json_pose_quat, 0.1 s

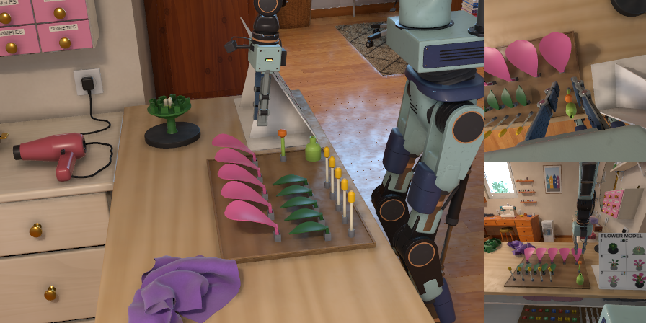R 492 158 920, 12 1 -99, 10 -100 0, 32. Base. Camera 650 1708 1527, -6 -90 -42, -99 10 -7
{"arm": {"position": [0.492, 0.158, 0.920], "rotation": [0.003, -0.997, -0.048, -0.059], "gripper": 0.032}, "base": [0.000, 0.000, 0.000]}

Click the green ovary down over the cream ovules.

{"arm": {"position": [0.434, 0.163, 0.913], "rotation": [0.001, -0.998, -0.048, -0.051]}}
